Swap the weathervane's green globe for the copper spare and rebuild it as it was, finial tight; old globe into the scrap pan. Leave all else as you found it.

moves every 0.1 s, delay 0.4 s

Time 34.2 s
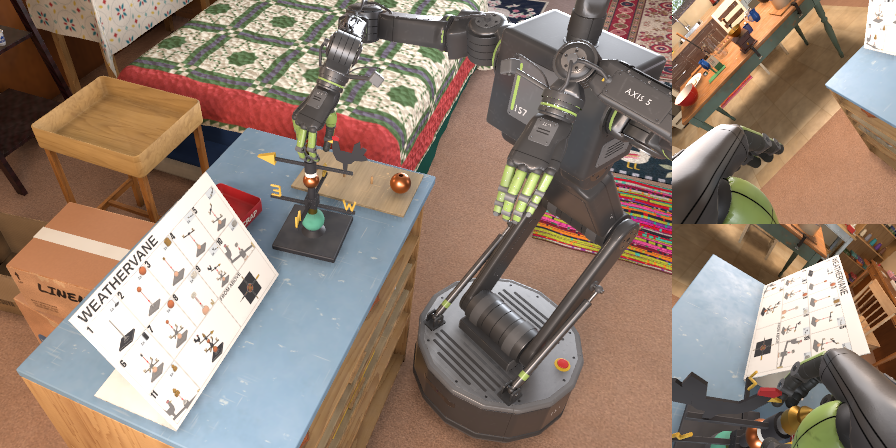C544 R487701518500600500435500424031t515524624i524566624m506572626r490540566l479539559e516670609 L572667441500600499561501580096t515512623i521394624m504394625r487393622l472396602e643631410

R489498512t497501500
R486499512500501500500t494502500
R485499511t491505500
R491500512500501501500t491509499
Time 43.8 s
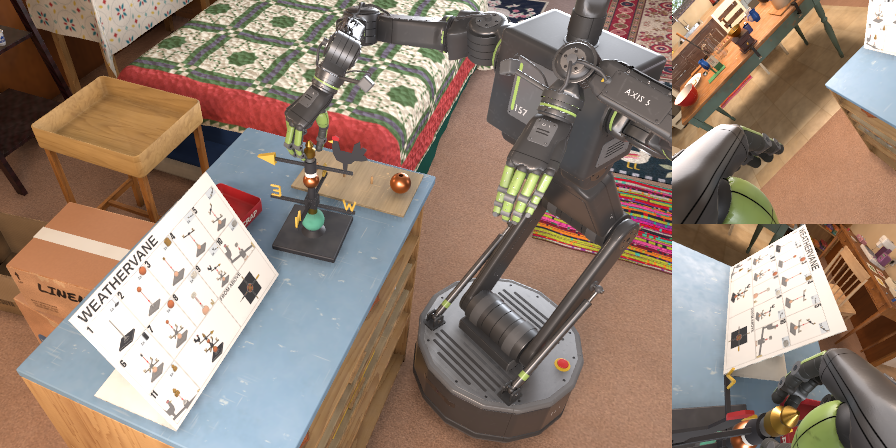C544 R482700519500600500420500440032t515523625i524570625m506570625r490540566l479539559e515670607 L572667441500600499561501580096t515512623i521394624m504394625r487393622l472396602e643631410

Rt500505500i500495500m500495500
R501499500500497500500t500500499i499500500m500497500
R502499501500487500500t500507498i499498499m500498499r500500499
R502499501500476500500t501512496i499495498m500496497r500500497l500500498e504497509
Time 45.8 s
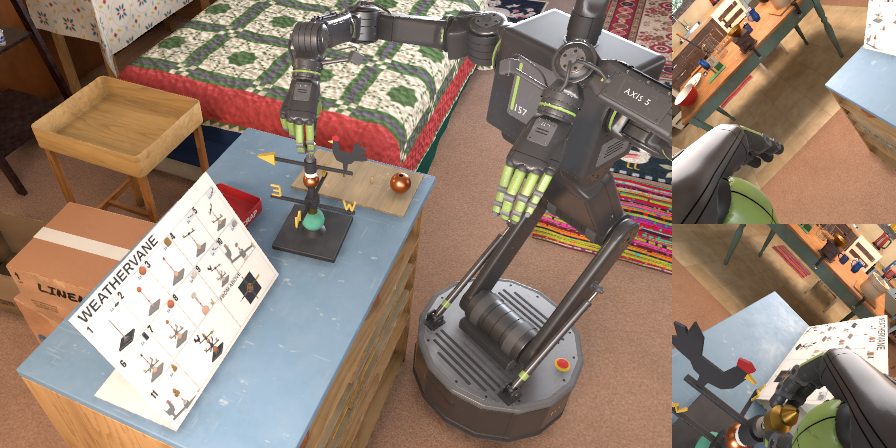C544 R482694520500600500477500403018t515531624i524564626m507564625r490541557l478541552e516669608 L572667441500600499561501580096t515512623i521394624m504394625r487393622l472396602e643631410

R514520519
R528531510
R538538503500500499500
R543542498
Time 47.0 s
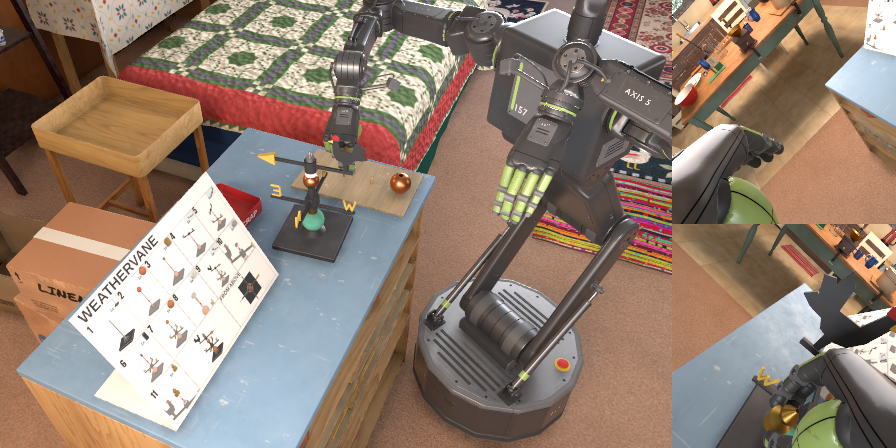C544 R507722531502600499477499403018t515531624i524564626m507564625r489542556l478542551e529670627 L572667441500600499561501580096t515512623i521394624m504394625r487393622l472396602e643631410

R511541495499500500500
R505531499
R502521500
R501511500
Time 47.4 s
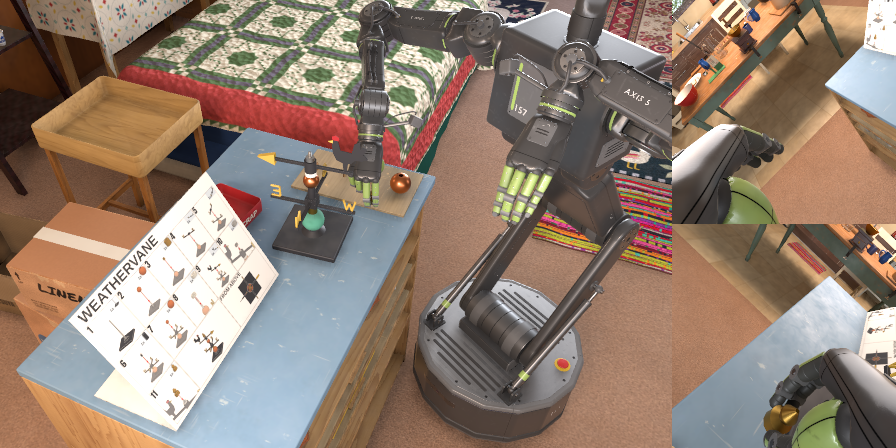C544 R521747526503600499477500403018t515531624i524564626m507564625r489542556l478542551e527681622 L572667441500600499561501580096t515512623i521394624m504394625r487393622l472396602e643631410

R501503500
hold
hold
hold
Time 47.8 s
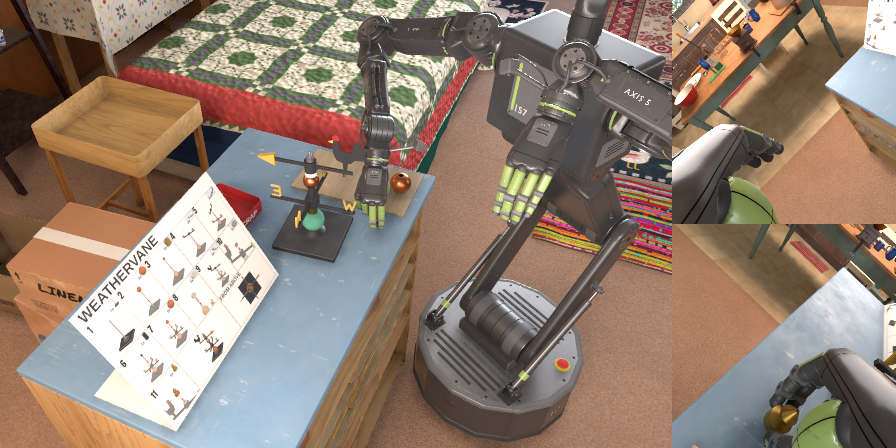C544 R523759525503600498478499403018t515531624i524564626m507564625r489542556l478542551e527685620 L572667441500600499561501580096t515512623i521394624m504394625r487393622l472396602e643631410

Rt502513496r500501500
R500498500
hold
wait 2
R501500500
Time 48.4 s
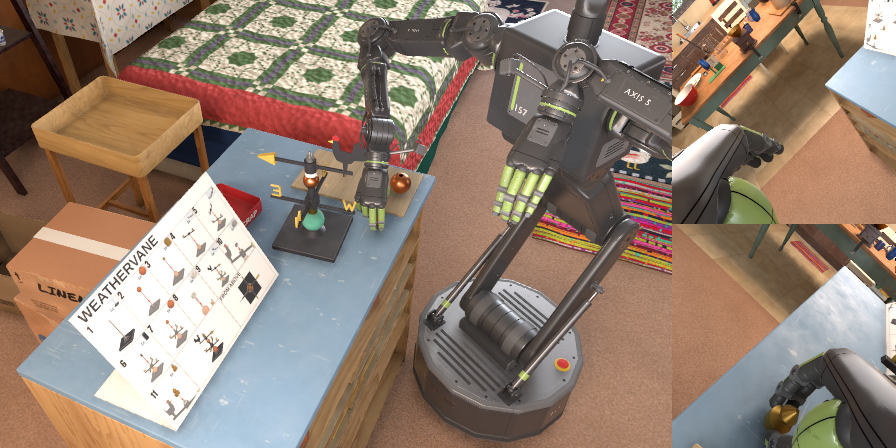C544 R523761525503600498478499403018t515531624i524564626m507564625r490543556l478542551e527686620 L572667441500600499561501580096t515512623i521394624m504394625r487393622l472396602e643631410

R501501500
R501502500
R500502500
R500502500
R501502500
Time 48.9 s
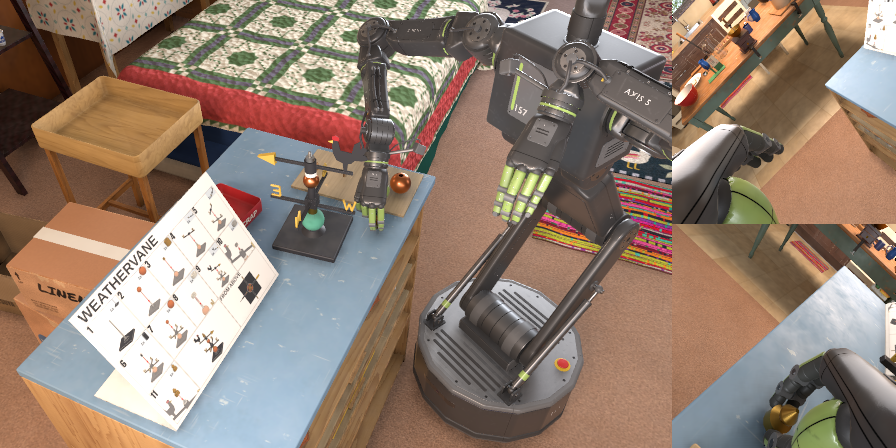C544 R523761525503600498478499403018t516531624i524564626m507564625r490543556l478542551e527686620 L572667441500600499561501580096t515512623i521394624m504394625r487393622l472396602e643631410

R501499500
hold
hold
hold
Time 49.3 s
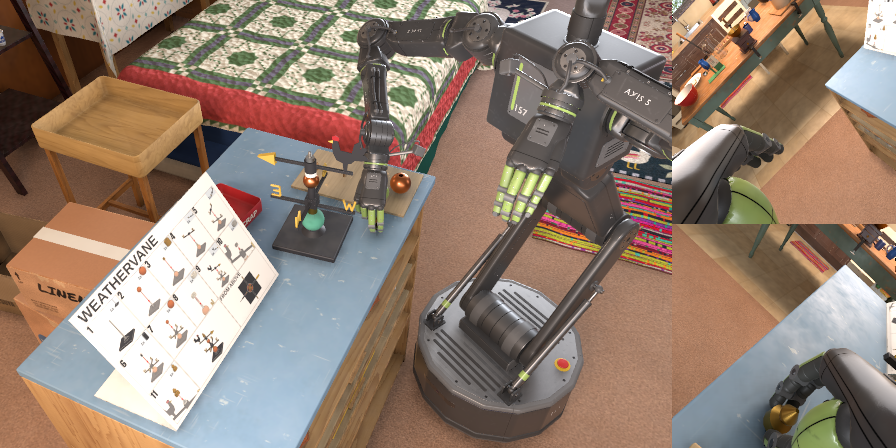C544 R523762525503600498478499403018t515531624i524564626m507563625r490543556l478542551e527687620 L572667441500600499561501580096t515512623i521394624m504394625r487393622l472396602e643631410

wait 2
Rt501510497i499494498m499495498
Rt500503499i500498499m500498499
R501498501t500499500i500501500m500501500
Rt500497500i500503500m501503500
Rt500495500i500505500m500505500
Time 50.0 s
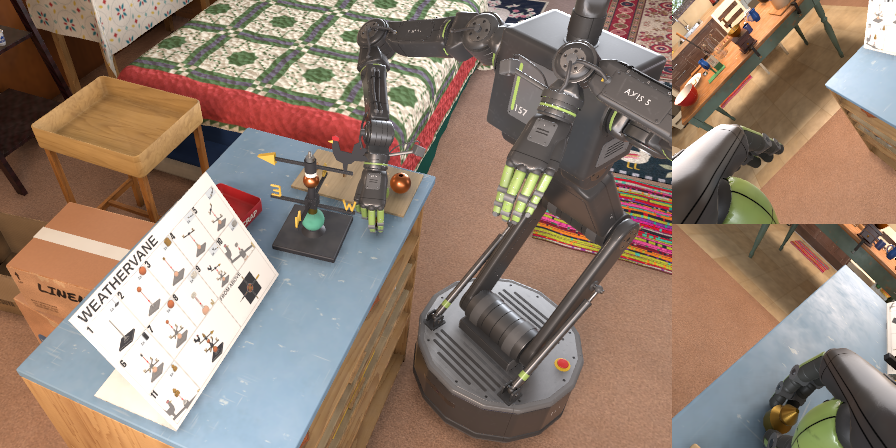C544 R523762525503600498478499403018t516531624i524564626m506563625r490543556l478542551e527687620 L572667441500600499561501580096t515512623i521394624m504394625r487393622l472396602e643631410

Rt500483500i500517500m500518500r500498503l501498503
Rm500516500r501497504l501497504
Ri500511500m500511500r500499505l500498504
Rr500499503l501498503
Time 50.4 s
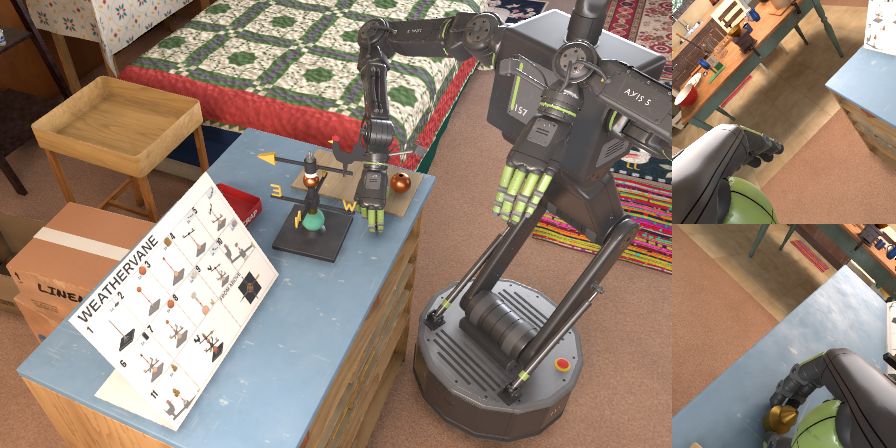C544 R523762525503600498478499403024t515528624i524567625m507566625r490543556l478542551e527686620 L572667441500600499561501580096t515512623i521394624m504394625r487393622l472396602e643631410

Rr500500502l501498503
Rr500500502l501499503
Rr500500502
R501498500r500500502
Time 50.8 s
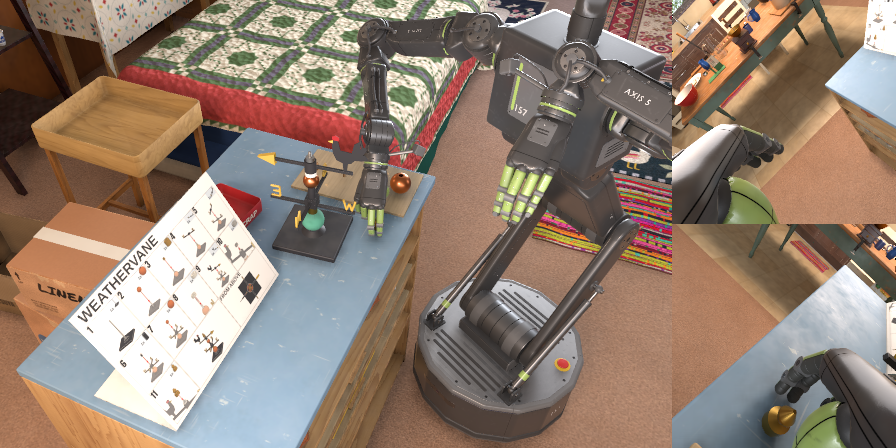C544 R523761525503600498478499403054t515512624i524582626m507581625r490541561l478539556e527686620 L572667441500600499561501580096t515512623i521394624m504394625r487393622l472396602e643631410

R500489500r500500502l500500501
R500480500r500500502l500500501
R501476500r500500502
R501478501l500501501
R500486500
R501495500
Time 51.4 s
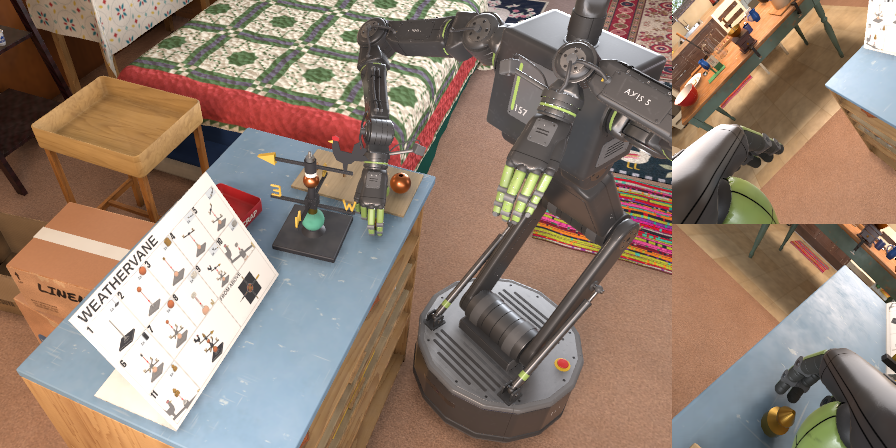C544 R522760525503600498477499403055t515512624i524582626m507581625r490540564l479538558e527686620 L572667441500600499561501580096t515512623i521394624m504394625r487393622l472396602e643631410

R501499500
hold
hold
hold
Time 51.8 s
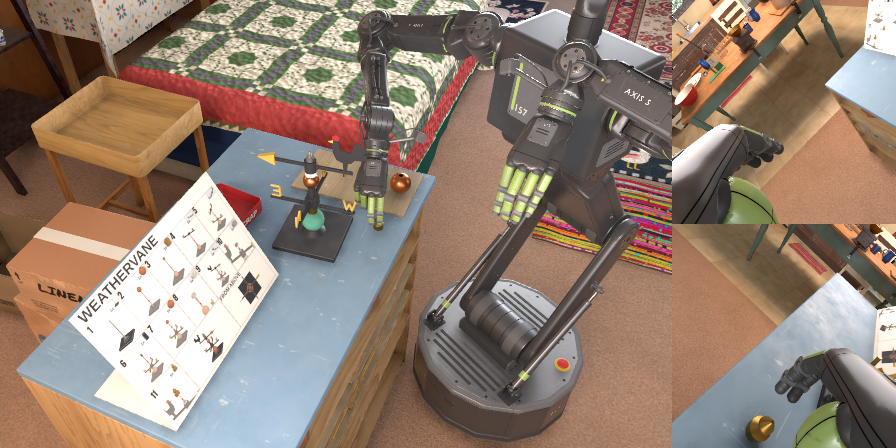C544 R522752525503600498477499403055t515512624i524582626m507581625r490540566l478539559e527682622 L572667441500600499561501580096t515512623i521394624m504394625r487393622l472396602e643631410

Re503506501
Re505510502
Re505510502
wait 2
R500499500500500500500
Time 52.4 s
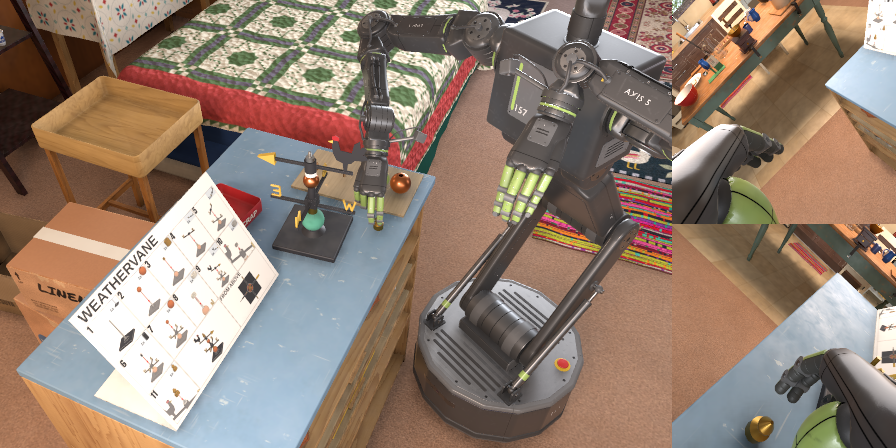C544 R522752525503600498477499403055t515512624i524582626m507581625r490540566l478539560e528684622 L572667441500600499561501580096t515512623i521394624m504394625r487393622l472396602e643631410

hold
hold
R497490501500501500500
R492480503
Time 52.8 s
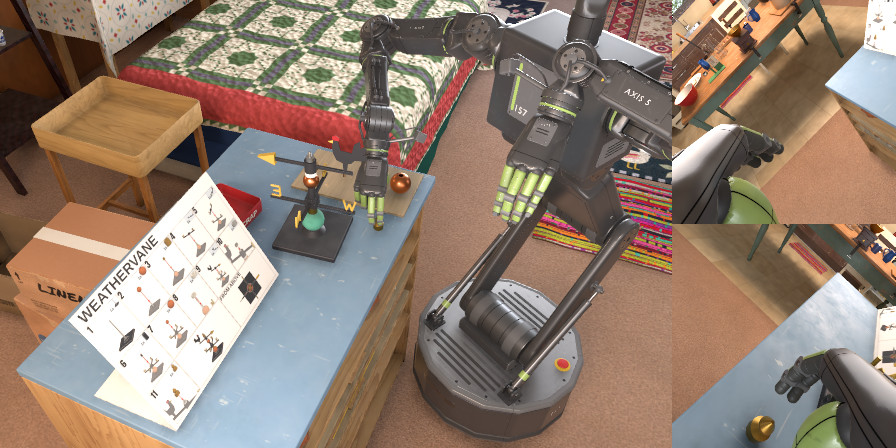C544 R522752525503600498478499403055t515512624i524582626m507581625r490540566l478539560e529685622 L572667441500600499561501580096t515512623i521394624m504394625r487393622l472396602e643631410

R485468505500502500500
R480459506500504499500
R475450507500505499500
R473445508500505499500
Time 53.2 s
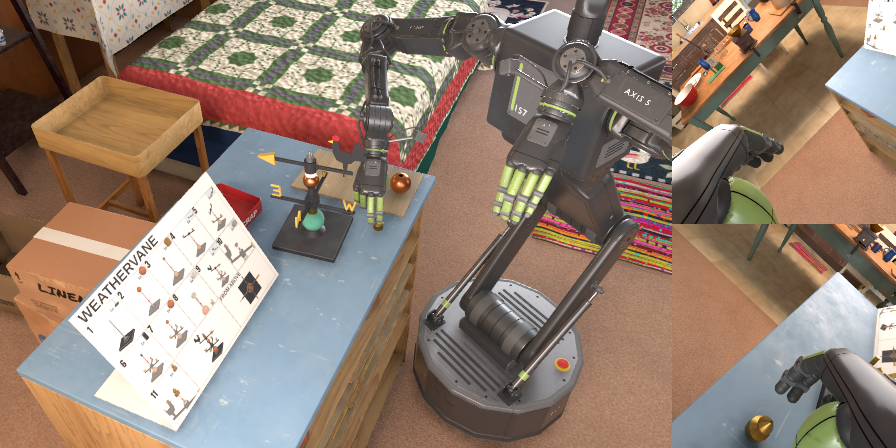C544 R522751525504600498477499403055t515512624i524582626m507581625r490540566l478539560e529685623 L572667441500600499561501580096t515512623i521394624m504394625r487393622l472396602e643631410

R472443508500505499500
R472443508500505499500
R471442508500505499500
R472442508501505499500
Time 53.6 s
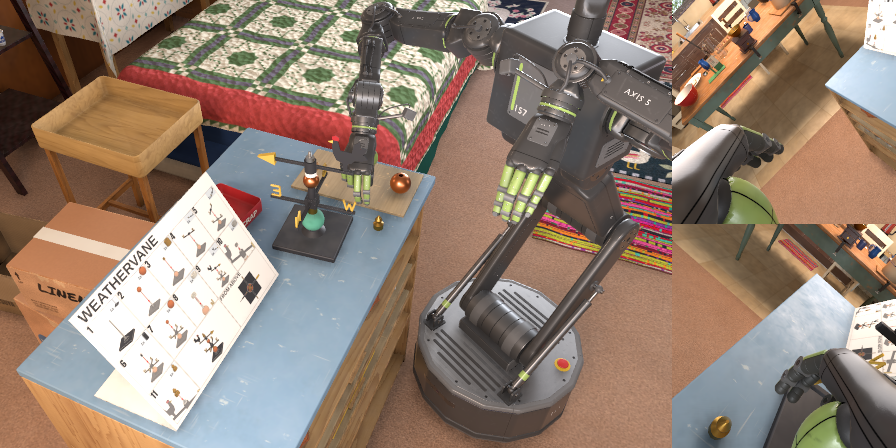C544 R512731528504600498471499404055t515512624i524582626m507581625r490540566l478539560e529675627 L572667441500600499561501580096t515512623i521394624m504394625r487393622l472396602e643631410

R473444507501505499500
R473448506500505500500
R475459501500504500500
R479472495500504499500
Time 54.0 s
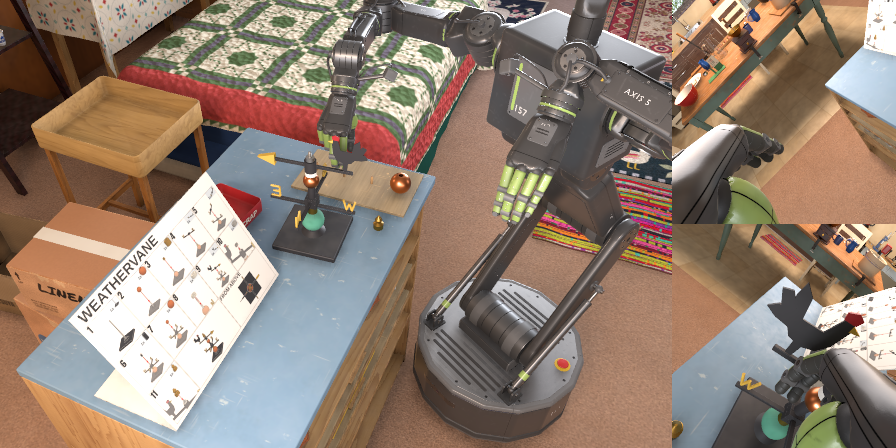C544 R499707532506600497464499407055t515512624i524582626m507581625r490540566l478539560e528670625 L572667441500600499561501580096t515512623i521394624m504394625r487393622l472396602e643631410

R483491487500503499500
R487507480500502500500
R492522476500502500500
R497530475
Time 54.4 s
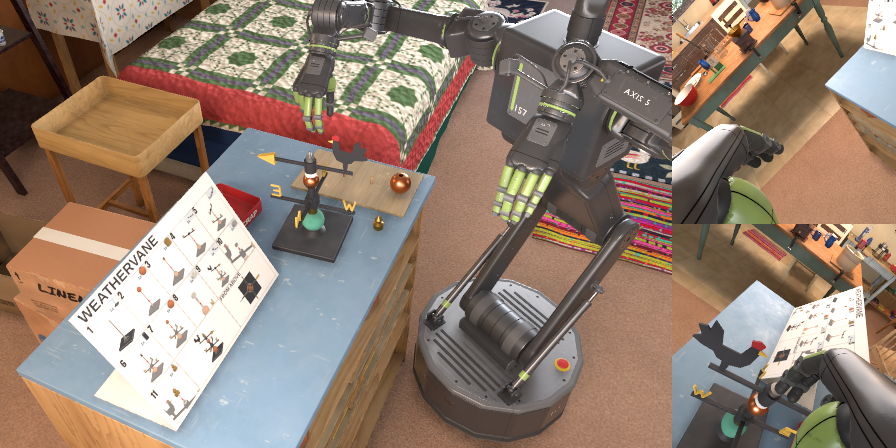C544 R488687533507600497458500409055t515512624i524582626m507581625r490540566l478539560e522670618 L572667441500600499561501580096t515512623i521394624m504394625r487393622l472396602e643631410

R500527479e496508490
R500519486
R500508493
R501503498
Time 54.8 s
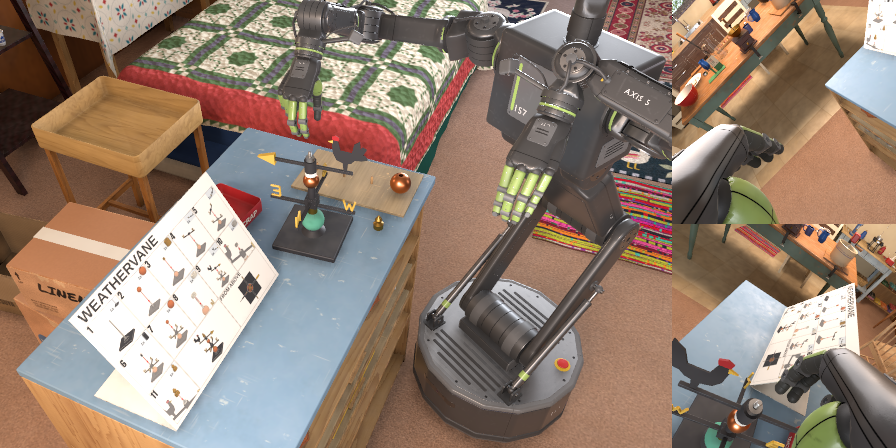C544 R482692525508600497455501411055t515512624i524582626m507581625r490540566l478539560e517674610 L572667441500600499561501580096t515512623i521394624m504394625r487393622l472396602e643631410

hold
hold
R502504500t500505500i500495500m500495500
R503510500
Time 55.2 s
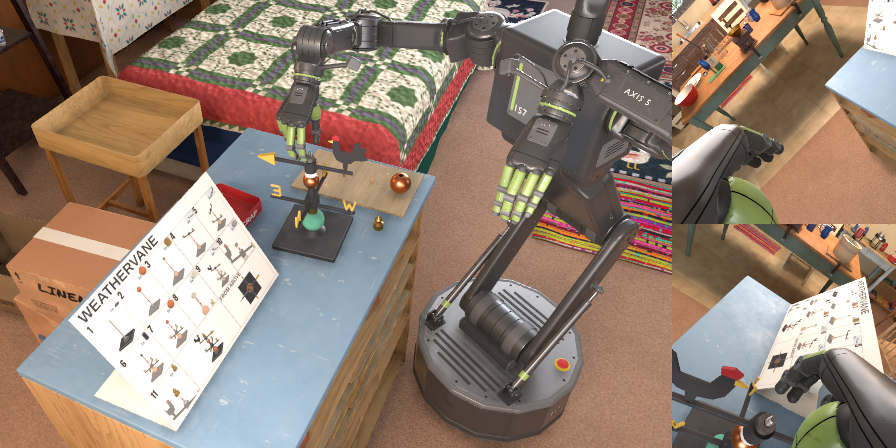C544 R481699520508600497454501411055t515512624i524582626m507581625r490540566l478539560e517675608 L572667441500600499561501580096t515512623i521394624m504394625r487393622l472396602e643631410

R503514500t500505500i500495500m500495500
R502514500t500504500i499494500m500495500
R502513500t500504500i500494500m500495500
R502510500i500494500m500495500
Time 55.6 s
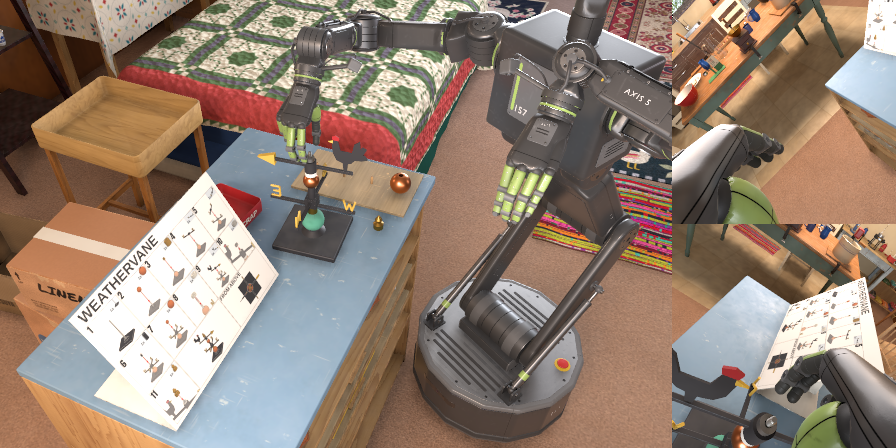C544 R482701520508600496455500411050t515514624i524579626m506579625r490540566l478539560e517676609 L572667441500600499561501580096t515512623i521394624m504394625r487393622l472396602e643631410

R502505500t499504500i500494500m500495500
Rt499504500i500494500m500495500
Rt500504500i500494500m500495500
Rt500504500i500494500m500495500
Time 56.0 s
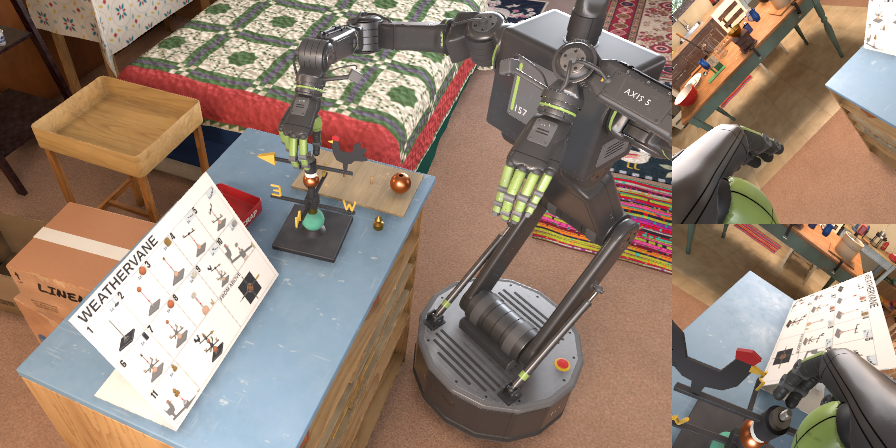C544 R482707520508600497455500411040t516518624i524573626m506574625r490540566l478539560e518678610 L572667441500600499561501580096t515512623i521394624m504394625r487393622l472396602e643631410

Rt500504500i500494500m500495500
Rt500504500i500499500m500495500
Rt500505500m500500499
Rt500505500m500501499
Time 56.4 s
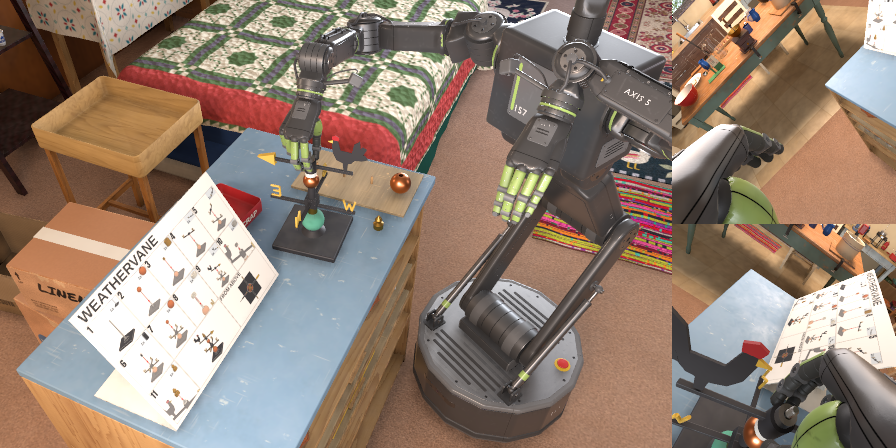C544 R482708520508600497455500411029t515523624i524566626m506567625r490540566l478539560e518678610 L572667441500600499561501580096t515512623i521394624m504394625r487393622l472396602e643631410

R502499501t500503499i499495499m500496499
Rt501510497i499490497m499491497r500500498l501500498
Rt501513496i498488497m499489497r500500497
Rt501514496l501500497
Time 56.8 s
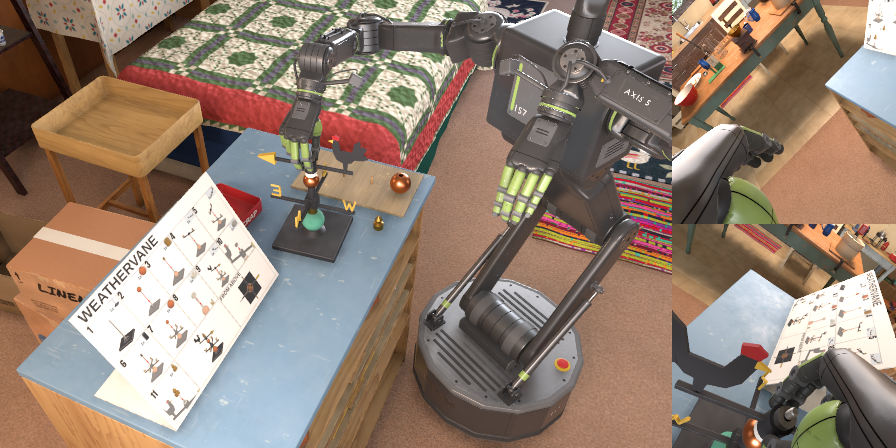C544 R482708519508600496455500411023t515527625i524564626m507565626r490540566l478539560e518678610 L572667441500600499561501580096t515512623i521394624m504394625r487393622l472396602e643631410

Rt501517495i498490497m500490496r500500497
Rt502519494i498489496m500489496r500500497l501500497
R501497501t502520494
R501490501r500500497l500500498
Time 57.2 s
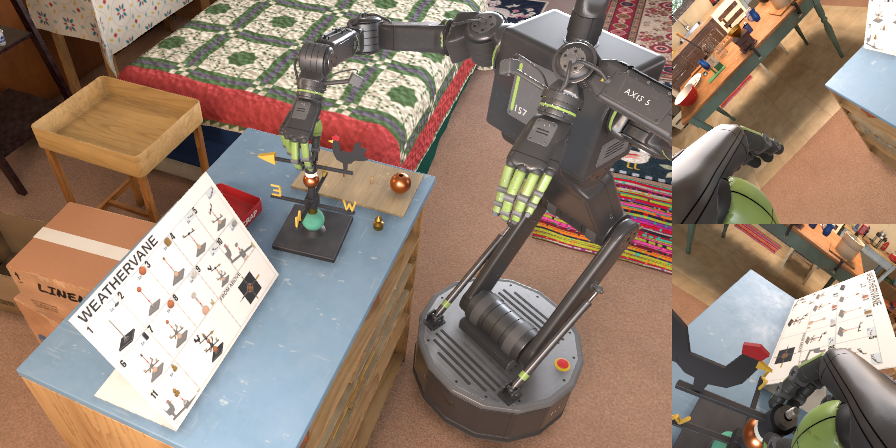C544 R482708519508600496455500411019t515528624i524562626m506563625r490540564l479539558e518678610 L572667441500600499561501580096t515512623i521394624m504394625r487393622l472396602e643631410

R501480501t502519494l500500498
R501468501
R502462501m499488495r500501497l500501498
R502462500
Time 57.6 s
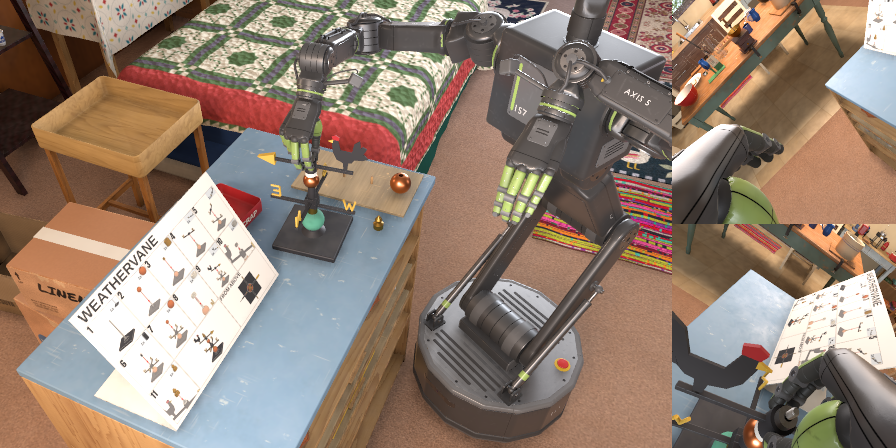C544 R482708519508600496455500411019t515529624i524562626m506563626r490540561l479539555e518678610 L572667441500600499561501580096t515512623i521394624m504394625r487393622l472396602e643631410

R501468497500501500500
R501482489500502500500
R501497481500504500500t500516495i499494498m500489495r499501499l500501499
R503512472500507499500t500518494m500488494
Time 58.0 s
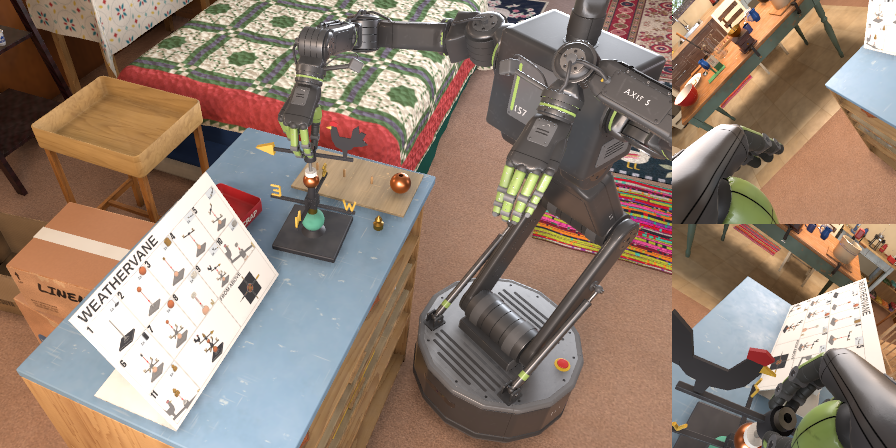C544 R482696519508600496454500411018t516530624i524561625m506564626r490541558l479540553e516674607 L572667441500600499561501580096t515512623i521394624m504394625r487393622l472396602e643631410

R503521466499508500500i499495498
R503527463499509500500r500502499
R502528463500510500500t499519494l500501500
R502529462500510500500e496512470
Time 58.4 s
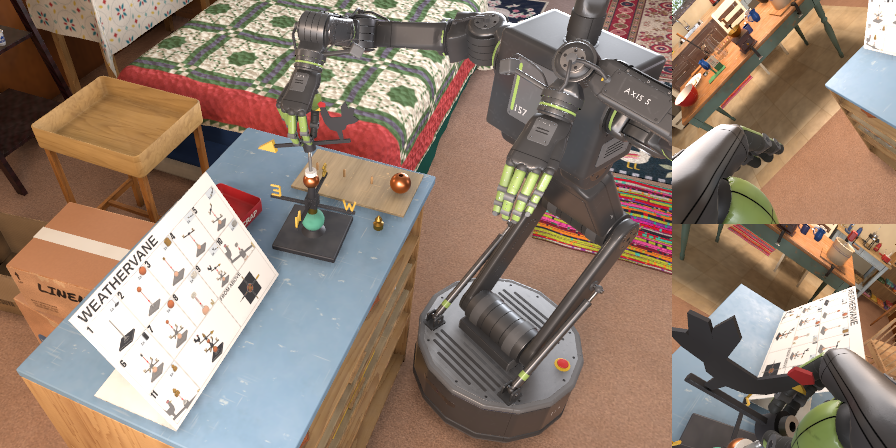C544 R482691514508600496450500413016t516529624i523558624m505563626r490541557l478541551e513674600 L572667441500600499561501580096t515512623i521394624m504394625r487393622l472396602e643631410

R502531463499511500500e497511469
R502532465499512501500e500516469
R501534466500513501500e502518467
R501535468500514500500e504518467
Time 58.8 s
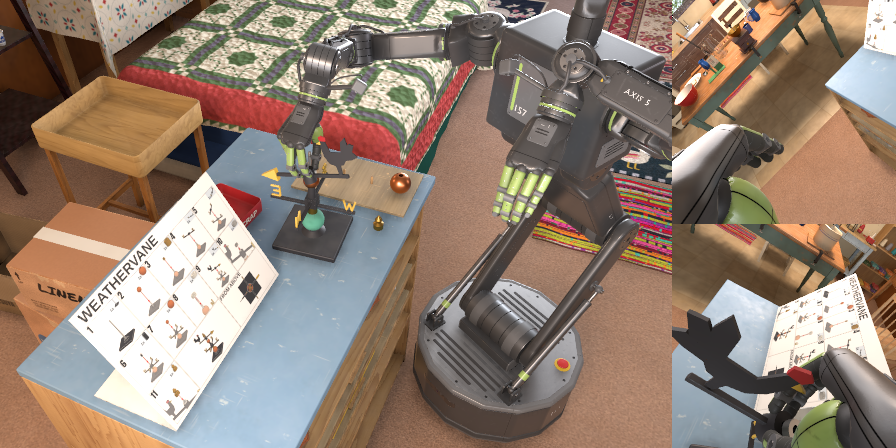C544 R482703498508600495439501421016t516530624i523558624m505564626r490543556l478542551e510680588 L572667441500600499561501580096t515512623i521394624m504394625r487393622l472396602e643631410

R500537470499515500500e506518467
R499538472499517500500e508518467
R499539474500518500500t499518494i499496499m500486494e510518465
R499542476500518500500e513519465
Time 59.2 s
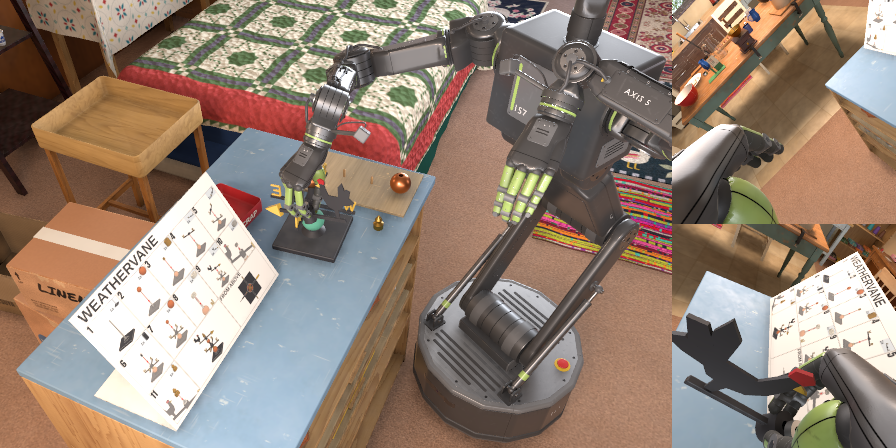C544 R482716485506600493427500431016t515530624i523558624m505564626r490543556l478542551e510685578 L572667441500600499561501580096t515512623i521394624m504394625r487393622l472396602e643631410

R499543479500517501500e515518467
R499542485500513501500
R500539491500508500500
R500531497500504500500
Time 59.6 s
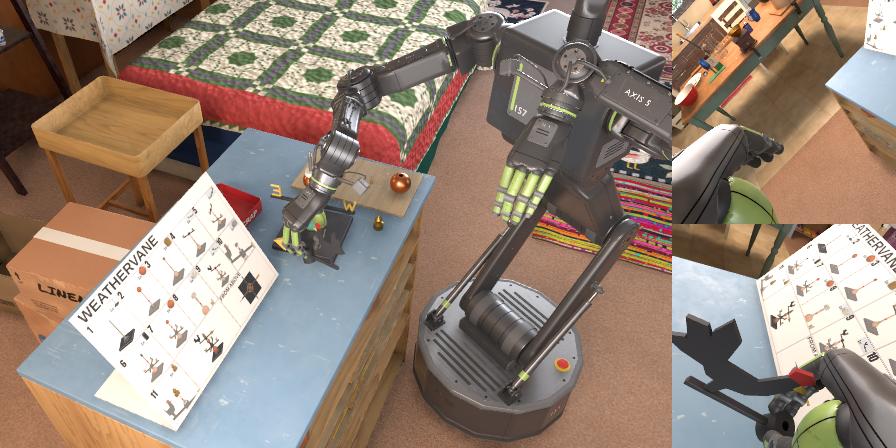C544 R480736471505600491412500453016t515530624i523558624m505564626r490543556l478542551e515695560 L572667441500600499561501580096t515512623i521394624m504394625r487393622l472396602e643631410

R500521501
R500510502
hold
hold
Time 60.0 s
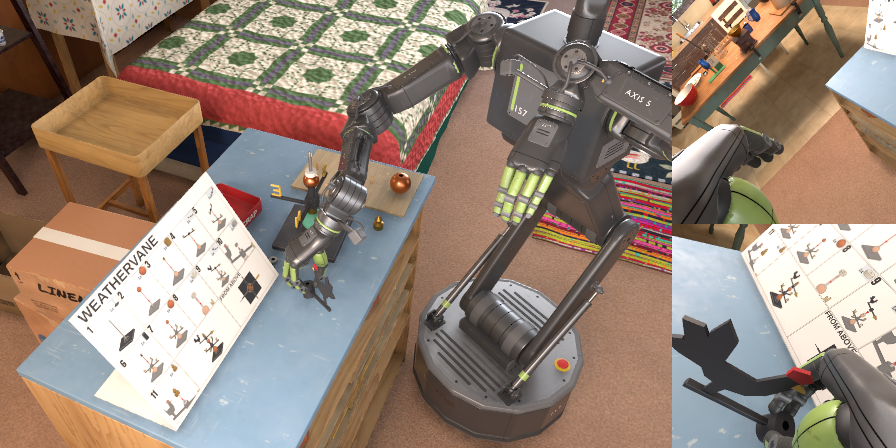C544 R480753464503600491405500468016t514530624i523558624m505564626r490543556l478542551e520701552 L572667441500600499561501580096t515512623i521394624m504394625r487393622l472396602e643631410

hold
R500496501
R501492501500501500500
R502492500500503500500
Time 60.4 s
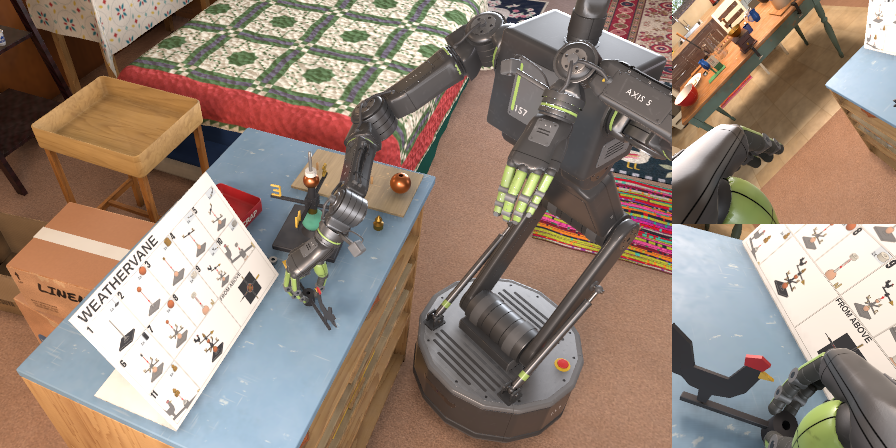C544 R480757464502600491405499469016t514530624i523557624m505564625r490543556l478542551e521702551 L572667441500600499561501580096t515512623i521394624m504394625r487393622l472396602e643631410

R503493498499505500500
R505496497499506500500
R505497498500506500500
R505498498501506500500
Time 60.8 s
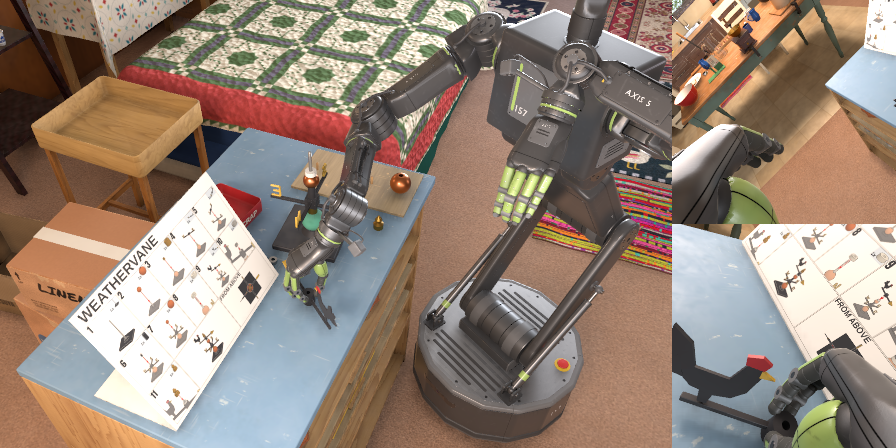C544 R480756464502600491405499470016t514530624i523557624m505564626r490543556l478542551e521702551 L572667441500600500561500580096t515512623i521394624m504394625r487393622l472396602e643631410

R504498497500506500500i500498499m501485493
R504499498500506500500
R504500498500505500500
hold
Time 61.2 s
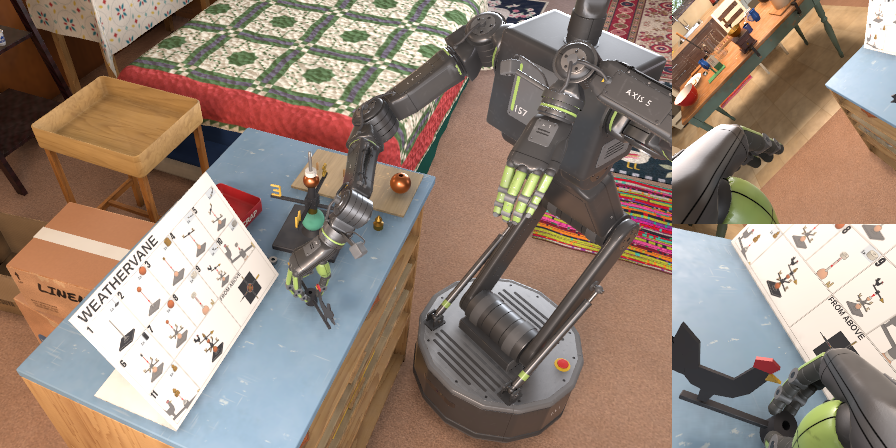C544 R481755463501600491403499477016t514530624i523557624m505564626r490543556l478542551e522702549 L572667441500600499561501580096t515512623i521394624m504394625r487393622l472396602e643631410

R501499501
hold
hold
hold
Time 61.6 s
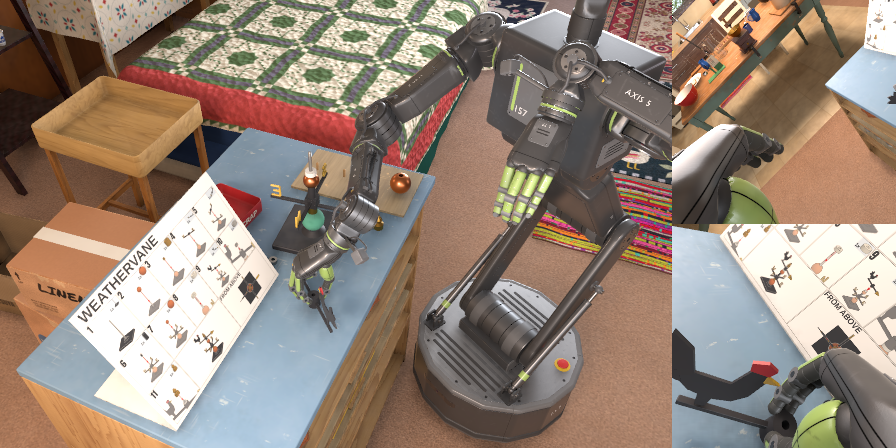C544 R483756461500600491401499486016t514530624i524558624m507564626r490543556l478542551e523703545 L572667441500600500561501580096t515512623i521394624m504394625r487393622l472396602e643631410

hold
R500499502
hold
R500498502
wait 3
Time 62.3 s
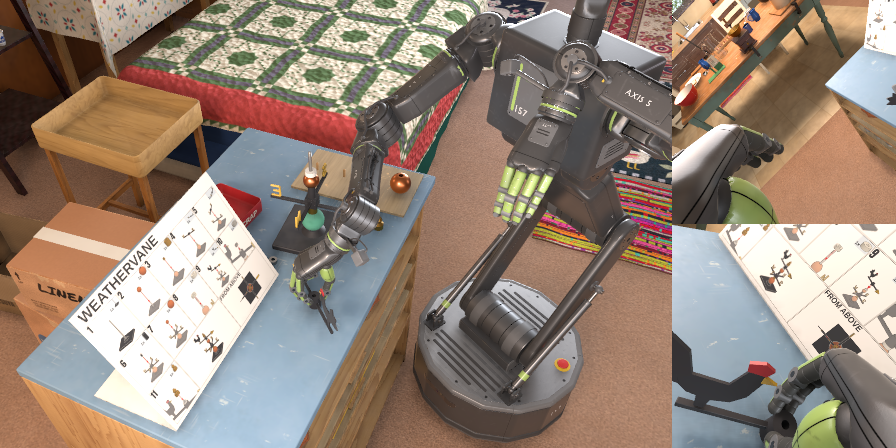C544 R483756462500600491401499486016t514530624i524558624m507564626r490543556l478542551e523703545 L572667441500600500561501580096t515512623i521394624m504394625r487393622l472396602e643631410

R500499501t501519494i499498500m498485493
R500501501
R501502501
R501502501
R501501501
R500498501
